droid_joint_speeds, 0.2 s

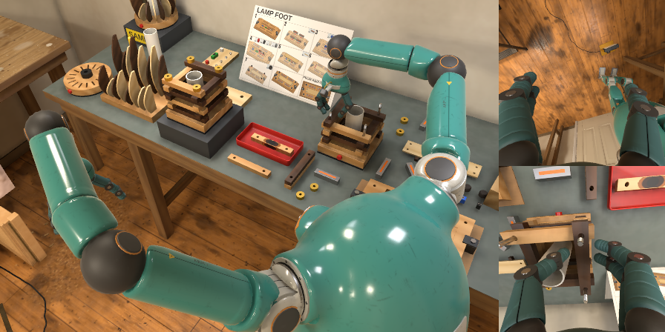R joints 101 75 -84 85 104 -87 8, 518 -345 167, -1 0 -100, 92 39 -1, 36, tips 0 -27 146, 12 27 147, -12 26 146. L joints -6 137 19 77 135 -95 93, 401 457 358, 0 -1 -100, 0 -100 1, 126, tips 0 75 145, 12 -74 147, -12 -74 147. Torso joints 472. Base. Camera -316 449 1112, 60 -34 -73, -53 -84 -5

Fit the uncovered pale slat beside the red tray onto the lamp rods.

[0.21, -0.01, 0.13, -0.14, 0.08, -0.34, -0.05, 0.71, 0.000, 0.000, 0.000, 0.000, 0.000, 0.000, 0.000, 0.000, 0.000, -0.01, 0.01, 0.00, -0.01, 0.00, 0.00, 0.00, 0.00, 0.000, 0.000, 0.000, 0.000, 0.000, 0.000, 0.000, 0.000, 0.000, 0.000, 0.000, 0.000, 0.00]
